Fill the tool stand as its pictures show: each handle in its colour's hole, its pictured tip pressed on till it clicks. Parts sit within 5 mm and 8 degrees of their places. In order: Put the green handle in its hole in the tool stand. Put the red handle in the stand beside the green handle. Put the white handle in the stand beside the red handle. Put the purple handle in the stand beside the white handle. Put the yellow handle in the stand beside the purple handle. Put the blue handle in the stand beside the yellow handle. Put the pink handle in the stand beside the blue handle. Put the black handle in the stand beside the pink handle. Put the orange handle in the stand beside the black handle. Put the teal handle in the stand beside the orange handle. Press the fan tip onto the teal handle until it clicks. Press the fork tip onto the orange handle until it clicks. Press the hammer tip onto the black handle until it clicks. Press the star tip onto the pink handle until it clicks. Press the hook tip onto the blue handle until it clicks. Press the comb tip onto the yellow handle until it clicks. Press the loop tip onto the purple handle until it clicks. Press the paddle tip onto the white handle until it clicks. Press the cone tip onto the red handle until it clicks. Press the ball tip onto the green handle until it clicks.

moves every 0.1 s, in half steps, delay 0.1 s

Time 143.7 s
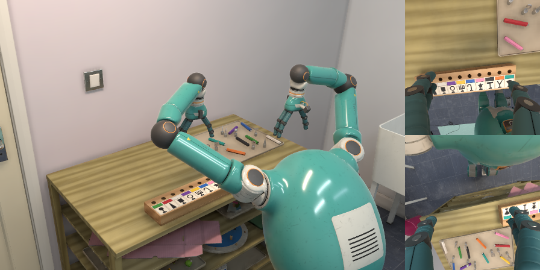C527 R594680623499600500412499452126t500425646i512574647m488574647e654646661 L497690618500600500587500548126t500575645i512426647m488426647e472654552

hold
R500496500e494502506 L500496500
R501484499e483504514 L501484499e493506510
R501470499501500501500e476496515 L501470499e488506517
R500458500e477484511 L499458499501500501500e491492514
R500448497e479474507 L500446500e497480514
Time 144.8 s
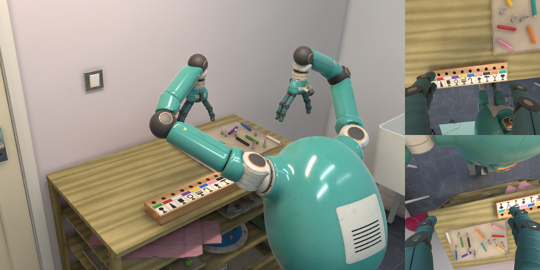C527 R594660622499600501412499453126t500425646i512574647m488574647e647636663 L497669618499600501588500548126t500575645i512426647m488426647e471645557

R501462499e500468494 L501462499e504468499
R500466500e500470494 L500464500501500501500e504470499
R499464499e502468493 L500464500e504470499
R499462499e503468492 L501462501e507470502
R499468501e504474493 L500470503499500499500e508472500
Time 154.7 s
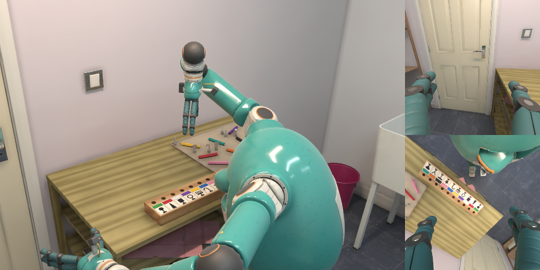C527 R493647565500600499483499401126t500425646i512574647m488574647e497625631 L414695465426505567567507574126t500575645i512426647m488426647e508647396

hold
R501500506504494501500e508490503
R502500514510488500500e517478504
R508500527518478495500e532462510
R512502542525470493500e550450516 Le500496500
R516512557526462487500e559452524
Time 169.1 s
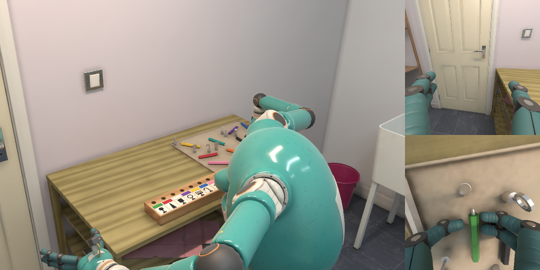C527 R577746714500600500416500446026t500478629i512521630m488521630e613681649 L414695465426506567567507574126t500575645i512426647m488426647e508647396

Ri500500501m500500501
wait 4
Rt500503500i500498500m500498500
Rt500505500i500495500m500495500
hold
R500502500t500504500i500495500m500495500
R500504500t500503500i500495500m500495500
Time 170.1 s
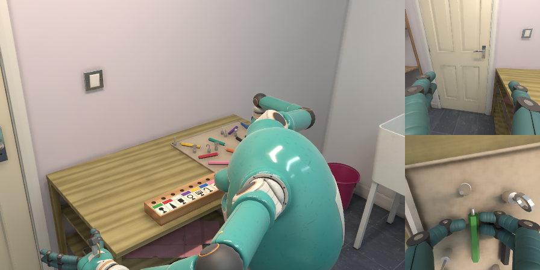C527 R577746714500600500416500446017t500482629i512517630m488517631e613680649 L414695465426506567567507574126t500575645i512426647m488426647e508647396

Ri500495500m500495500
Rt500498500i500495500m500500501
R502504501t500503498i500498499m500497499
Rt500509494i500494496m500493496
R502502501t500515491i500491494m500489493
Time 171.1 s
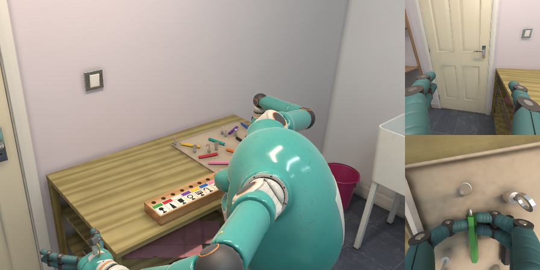C527 R578746714500600500416500446010t500485628i512512630m488512630e613680649 L414695465426506567567507574126t500575645i512426647m488426647e508647396

R500500500
R500488500
R500474500
R500456500
R501440498
R496432495499500502500
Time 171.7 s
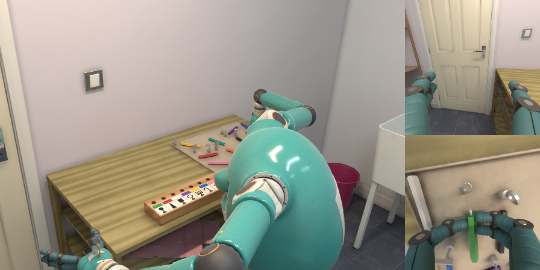C527 R578739714500600500416500446010t500485628i512512630m488512630e614678649 L414695465426506567567507574126t500575645i512426647m488426647e508647396

R492434490495500504500
R485450482490500508500
R478470475486500510500
R472480466481500513500
R465482459477500516500
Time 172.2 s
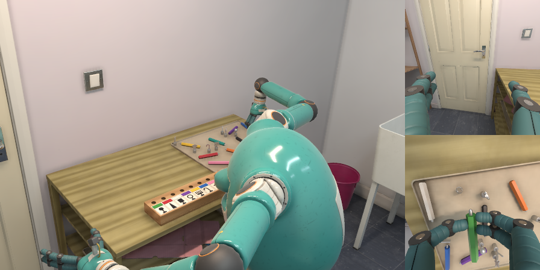C527 R573724708492599490416488447010t500485628i512512630m488512630e614673650 L414695465426506567567507574126t500575645i512426647m488426647e508647396

R456482447472500519500e496502502
R449482437467500523500e499494502
R443484428466500525500e501502498
R436484421466500525500e505500496
R430484412463500525500e503512495
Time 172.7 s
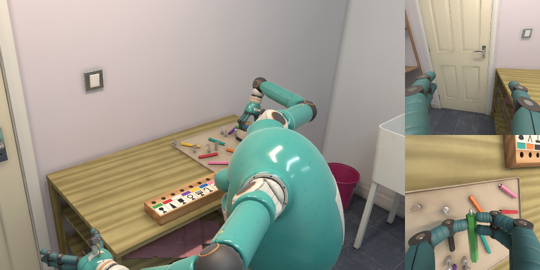C527 R557719690472588462422456455010t500485628i512512630m488512630e614673650 L414695465426506567567507574126t500575645i512426647m488426647e508647396

R424482406463500525500e504528491
R421484403463502525500
R419482402463504525500
R419484402461506521500
R419484402459508517500
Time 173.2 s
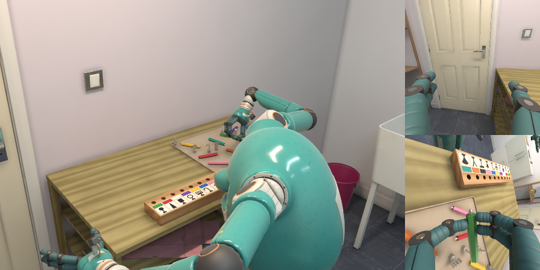C527 R535714663453562437434428477010t500485628i512512630m488512630e614684647 L414695465426506567567507574126t500575645i512426647m488426647e508647396

R419486402455510515500
R419488402455510512500
R418490404451510507500
R418492404450510502500
R418494401452510496500
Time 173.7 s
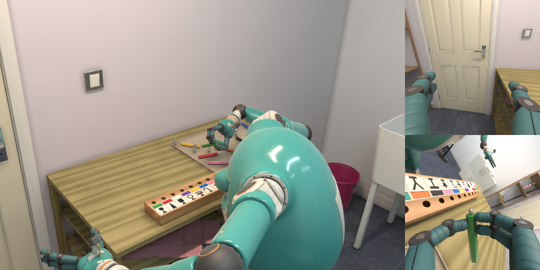C527 R513710637443527422440421516010t500485628i512512630m488512630e609700643 L414695465426506567567507574126t500575645i512426647m488426647e508647396

R418496401456508493500
R418500401459506489500
R418502401464506485500e455534505
R417502403470506479500
R417502403476504476500
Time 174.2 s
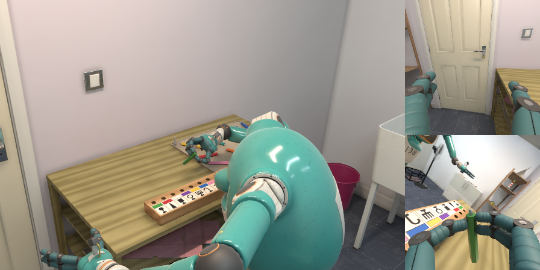C527 R490709610441506420433441545010t500485628i512512630m488512630e598711644 L414695465426506567567507574126t500575645i512426647m488426647e508647396

R418500401478502475500
R419500402480502473500
R424500410481504472500
R431502420481504472500e411490533
R440502429482502473500
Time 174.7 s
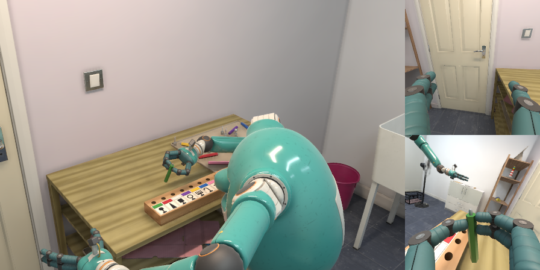C527 R471709587441504420423466555010t500485628i512512630m488512630e580713650 L414695465426506567567507574126t500575645i512426647m488426647e508647396

R446502438482502473500
R453502448484504477500
R460502455487502481500t500513493i500489494m500488494
R470504467489502485500
R478508475492502487500
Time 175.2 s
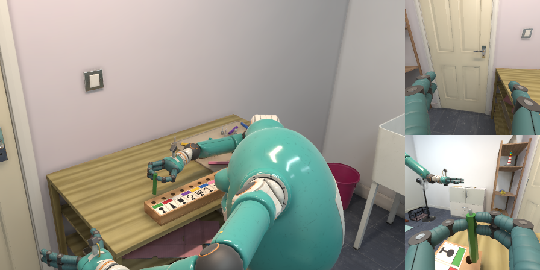C527 R457710571440504420420494559009t500485629i512512630m488512630e557710655 L414695465426506567567507574126t500575645i512426647m488426647e508647396

R487514484494500491500
R491514491496500495500
R497510498498500496500
hold
R500500500
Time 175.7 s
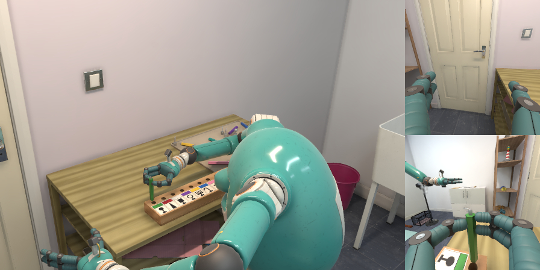C527 R455712568441504420420500560009t500485629i512511629m488511630e554711654 L414695465426506567567507574126t500575645i512426647m488426647e508647396

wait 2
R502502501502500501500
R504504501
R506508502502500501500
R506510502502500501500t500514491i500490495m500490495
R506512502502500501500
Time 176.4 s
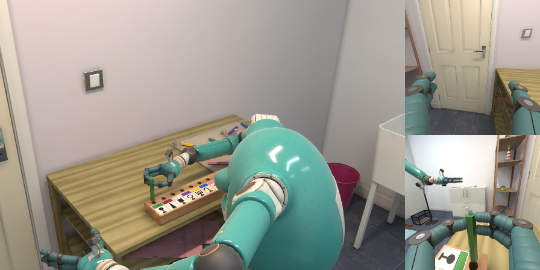C527 R456713568440505420420499560009t500485629i512511629m488511630e555712654 L414695465426506567567507574126t500575645i512426647m488426647e508647396

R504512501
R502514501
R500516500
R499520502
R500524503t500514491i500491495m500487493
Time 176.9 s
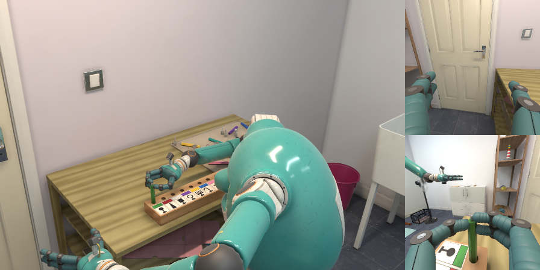C527 R457717569440505420420498560006t500487629i512508629m488512630e557714652 L414695465426506567567507574126t500575645i512426647m488426647e508647396

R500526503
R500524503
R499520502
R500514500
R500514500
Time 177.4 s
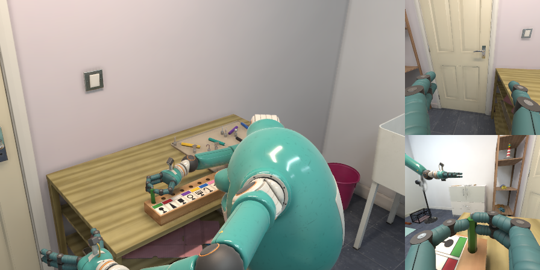C527 R457722569441504420420498559006t500487629i512508629m488511630e559719648 L414695465426505567567507574126t500575645i512426647m488426647e508647396

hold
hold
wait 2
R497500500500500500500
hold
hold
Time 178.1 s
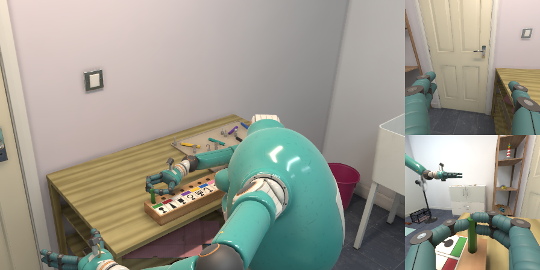C527 R457722569441505420420498559006t500487629i512508629m488511630e559719648 L414696465426506567567507574126t500575645i512426647m488426647e508647396

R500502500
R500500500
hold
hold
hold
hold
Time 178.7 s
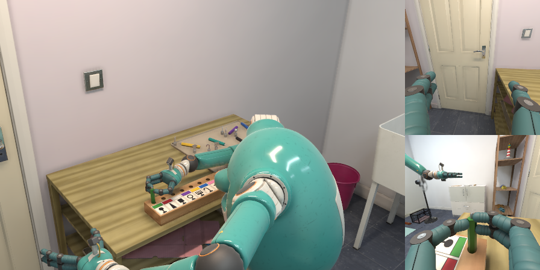C527 R457722569441504420420498559006t500487629i512508629m488511630e559719648 L414695465426506567567507574126t500575645i512426647m488426647e508647396

Rt500508495i500494497m500493497
Rt500501500i500499500m500499500
Rt500499500i500501500m500501500
Rt500497500i500503500m500503500
Rt500496500i500504500m500504500
Rt500493499i500509500m500508500
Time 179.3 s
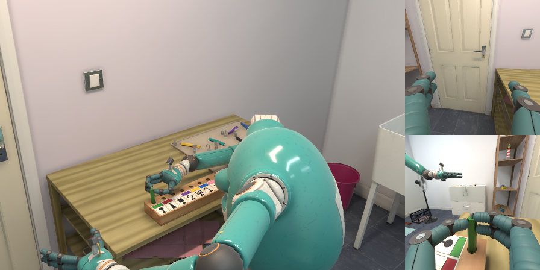C527 R457722569441504420420498559011t500484630i512511630m488514630e559719648 L414695465426506567567507574126t500575645i512426647m488426647e508647396

Rt500493500i500510501m500507500
Rt500496500
hold
hold
hold
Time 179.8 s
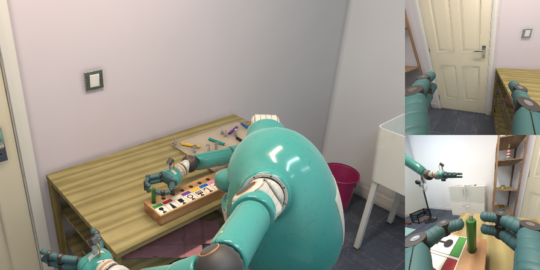C527 R457722569441504420420498559025t500478629i512520630m488520630e559719648 L414695465426506567567507574126t500575645i512426647m488426647e508647396

hold
hold
hold
hold
hold
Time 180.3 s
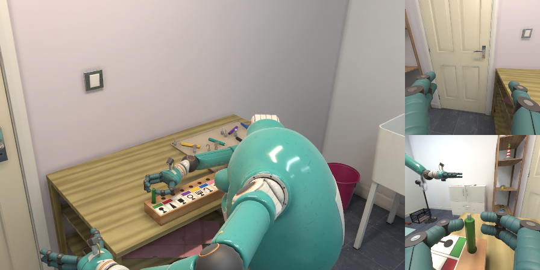C527 R457722569441504420420498559026t500478630i512521630m488521630e559719648 L414695465426506567567507574126t500575645i512426647m488426647e508647396

hold
hold
hold
hold
hold
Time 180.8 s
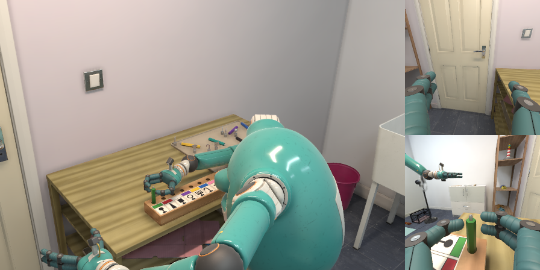C527 R457722569441504420420498559026t500478630i512521630m488521630e559719648 L414695465426506567567507574126t500575645i512426647m488426647e508647396

hold
hold
hold
hold
R507496507
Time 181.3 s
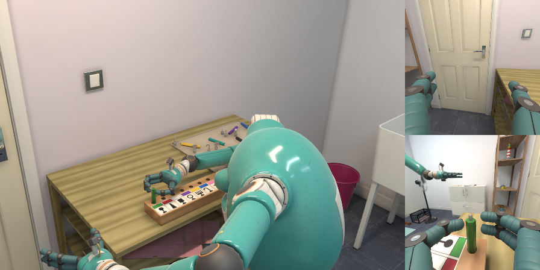C527 R457722569441504420420498559026t500478630i512521630m488521630e559719648 L414695465426506567567507574126t500575645i512426647m488426647e508647396

R514488515503500500500
R518476523
R521468532506500502500
R524472536514498508500
R525482542526498511500
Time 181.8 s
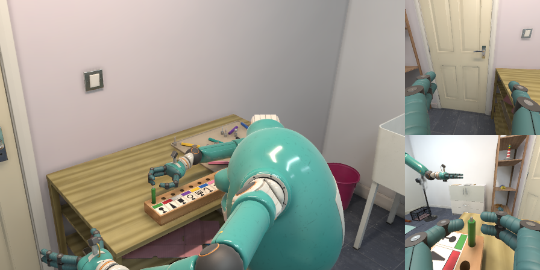C527 R462716576441508420420492559026t500478630i512521630m488521630e565712654 L414695465426505567567507574126t500575645i512426647m488426647e508647396

R528492554540494516500
R535496566551490521500
R542498580564484527500e544416535
R547498594573478532500e545410529
R550498603579470531500
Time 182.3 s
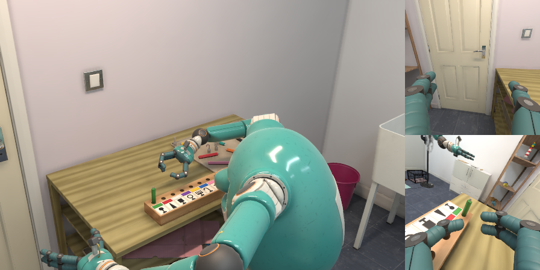C527 R472715597445537425421449534026t500478630i512521630m488521630e576691663 L414695465426506567567507574126t500575645i512426647m488426647e508647396

R552498607580464529500
R552500607578456528500
R552504607576450524500
R553512610574444520500e519464501
R551520612572438516500e513466502
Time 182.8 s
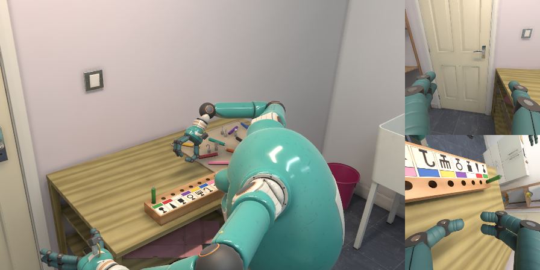C527 R487716627460573445439434456026t500478630i512521630m488521630e585677664 L414695465426505567567507574126t500575645i512426647m488426647e508647396

R550524610568434511500e508468503
R551528609564432506500
R552530610560428498500
R551528609555426495500
R546530598547430492500e498472503
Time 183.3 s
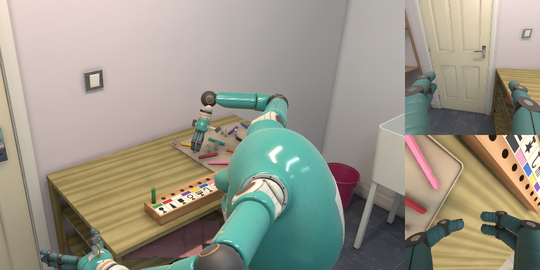C527 R502723657483596476491474404026t500478630i512521630m488521630e586671665 L414695465426506567567507574126t500575645i512426647m488426647e508647396

R542532586540436489500
R534530570532448489500
R527526556524460487500
R516516536516472491500
R510510521509484494500
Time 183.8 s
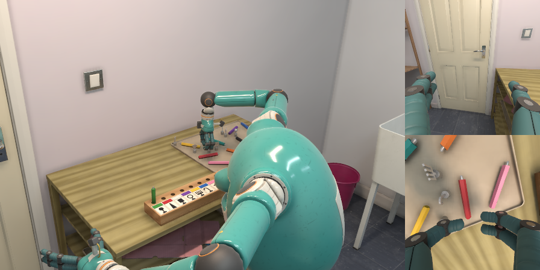C527 R511730674499600498534499406026t500478630i512521630m488521630e586666665 L414695465426506567567507574126t500575645i512426647m488426647e508647396

R505506511
hold
hold
hold
R497512500t500507500i500495500m500495500
R496524502
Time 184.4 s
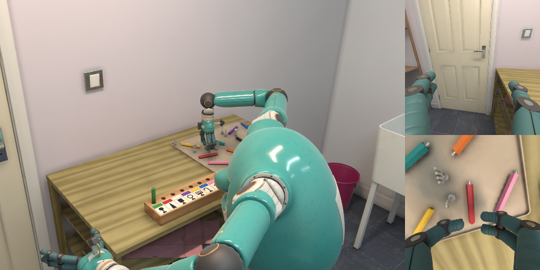C527 R512731676500600500536500407025t500478630i512521631m488521630e585665665 L414695465426506567567507574126t500575645i512426647m488426647e508647396

R493530503i500495500m500495500
R493534503t500503500i500495500m500495500
R497532500t500502500i500495500m500495500
R500528500t500502500
R500522500t500499500i500499500m500499500
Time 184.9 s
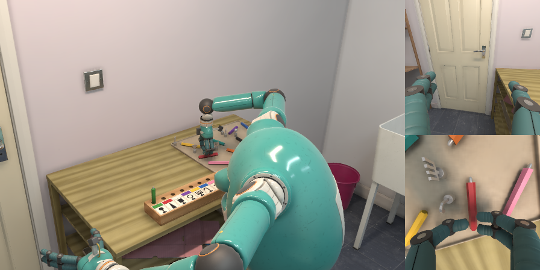C527 R511740676500600500536500407010t500486630i512513631m488513631e583667666 L414695465426506567567507574126t500575645i512426647m488426647e508647396

R500516500t500503498i500497499m500497499
R500512500t500502500i500499500m500499500
R500508500t500503498i500497499m500497499
R500506500t500504498i500496498m500496498
Rt500502499i500498499m500498499
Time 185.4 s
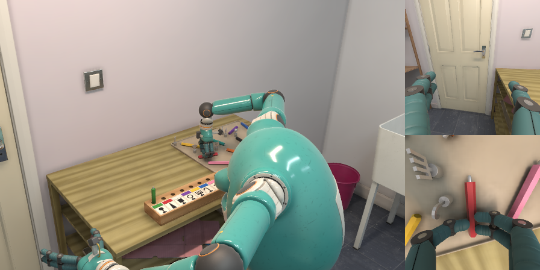C527 R510743676500600500536500407007t500487629i512511630m488511630e582668666 L414695465426506567567507574126t500575645i512426647m488426647e508647396

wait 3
R501502498
R502502497
R504502491
R508502486
R510502482
R510502482
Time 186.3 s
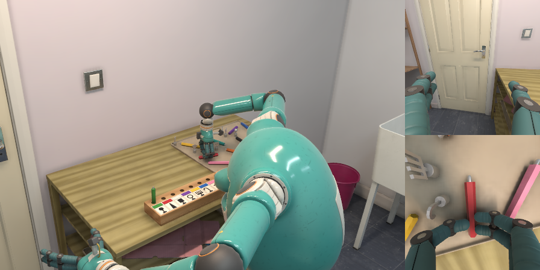C527 R511743674500600500536500407007t500487629i512511630m488511630e584668666 L414695465426506567567507574126t500575645i512426647m488426647e508647396

R510504482
R516502484
R527502489500500500500
R536502498
R540504506
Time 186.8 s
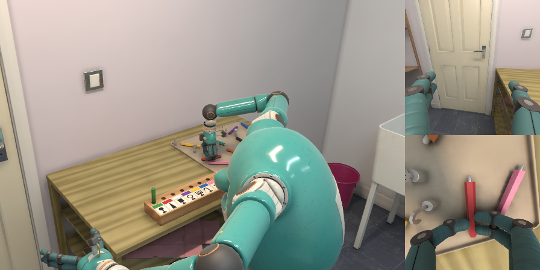C527 R516743671500600500536500407007t500487629i512511630m488511630e590669664 L414695465426506567567507574126t500575645i512426647m488426647e508647396

R539502510
R540502513
R532504513
R525504510t500503499
R515504506
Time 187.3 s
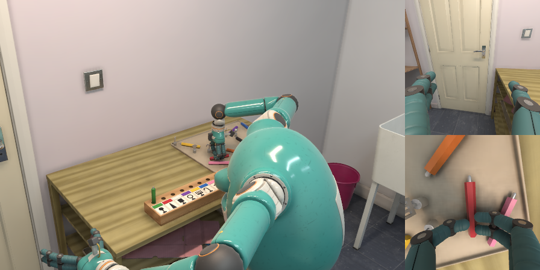C527 R525743673500600500536500407007t500487629i512511630m488511630e598670660 L414695465426505567567507574126t500575645i512426647m488426647e508647396

hold
R503504502
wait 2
R502498501t500501499i500499500m500499500
Rt500499500i500499500m500499500
R502498501t500498500i500502500m500502500
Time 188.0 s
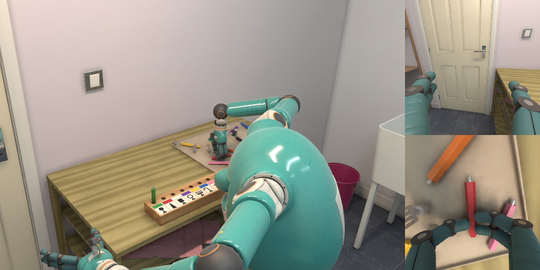C527 R526743674500600500536500407006t500488628i512511630m488511630e598670660 L414695465426506567567507574126t500575645i512426647m488426647e508647396

R506498502t500496500i500504500m500504500
R523498509t500492500i500510500m500510500
R542500517t500493501
R546508518i500506501
R539514515m500503501
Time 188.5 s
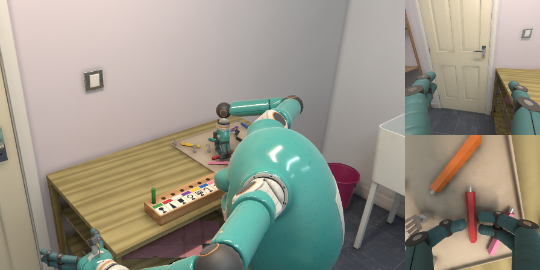C527 R533743677500600500536500407022t500480629i512519630m488519630e604671657 L414695465426506567567507574126t500575645i512426647m488426647e508647396

R522514510t500499500
R507512505t500499500i500501500
R500510500
R498508499
R498508499
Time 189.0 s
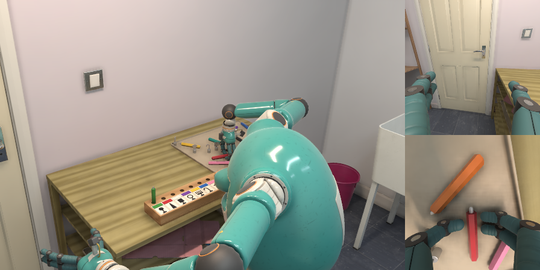C527 R537745678500600500536500407025t500478629i512520630m488520630e606672656 L414695465426505567567507574126t500575645i512426647m488426647e508647396

hold
R500508500m500501501
Ri500502501
Rt500504501i500497501m500497501
R500506500t500505501i500496501m500496501
R500504500
R500504500t500503501i500496501m500496501
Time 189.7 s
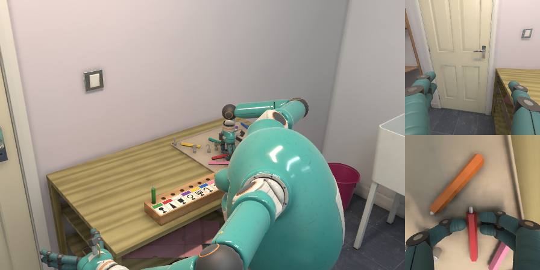C527 R537745678500600500536500407018t500482629i512517630m488517630e606672656 L414695465426506567567507574126t500575645i512426647m488426647e508647396

Rt500503500i500496500m500495500
Ri500495500m500495500
R500502500t500498500i500495500m500495500
Rt500501498i500499499m500499499
R500504500t500508495i500495497m500495497
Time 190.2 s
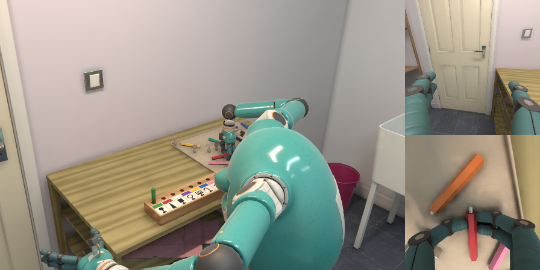C527 R537745678500600500536500407013t500482629i512513630m488513630e606672656 L414695465426506567567507574126t500575645i512426647m488426647e508647396

Rt500514492i500492495m500492495
Rt500514492i500491495m500491495
Rt500513493i500489495m500489495
hold
hold
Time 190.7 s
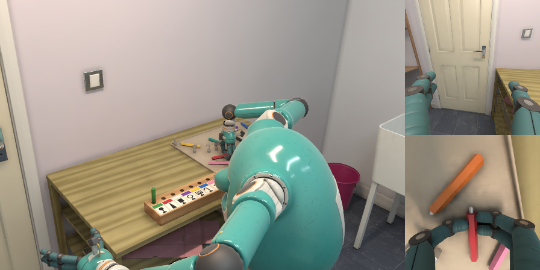C527 R537746678500600500536500407010t500486628i512513629m488513629e606672656 L414695465426506567567507574126t500575645i512426647m488426647e508647396

R500504500t500513493
hold
R500502500
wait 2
R500486500
R500470500
R498450499
R500436497
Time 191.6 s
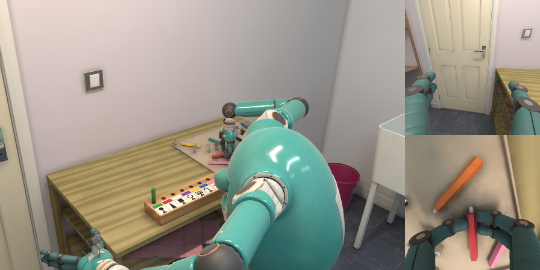C527 R537741678500600500536500407010t500486629i512513630m488512630e607670655 L414695465426506567567507574126t500575645i512426647m488426647e508647396

R496428492495504504500
R490430486487510508500
R482446473476520513500
R473464462466530518500
R463474448456540521500
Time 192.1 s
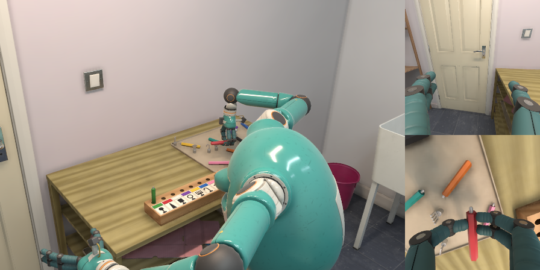C527 R533724673491599488526490404010t500486629i512512630m488512630e609670654 L414695465426506567567507574126t500575645i512426647m488426647e508647396

R455478435446546521500
R447478419435552516500e500538493
R439478409428556508500e497538493
R434478405423556502500e496544492
R434480403419552497500e495548489
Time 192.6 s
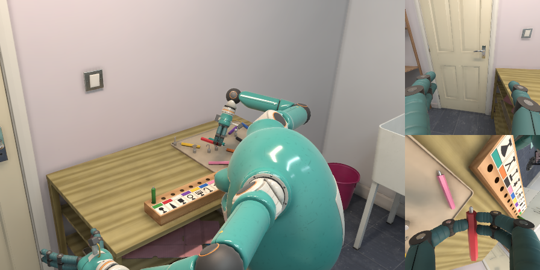C527 R518717651462577448486440421010t500486629i512512630m488512630e608681652 L414695465426506567567507574126t500575645i512426647m488426647e508647396

R434480403415544492500e490550490
R432484401413538488500
R431486400414532484500
R433492400416526478500
R432496399420518471500e463552496
